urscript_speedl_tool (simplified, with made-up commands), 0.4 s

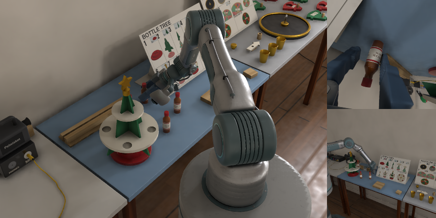R -86 1032 1299, -70 71 6, -8 1 -100, 53. Base. Camera 1074, 0 65 76, 100 0 0

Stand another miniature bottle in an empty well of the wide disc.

speedl(in_tool([0.000, -0.006, 0.012, 0.00, 0.00, 0.00]), a=5)
rq_move(106)
set_base([0.000, 0.000, 0.000])
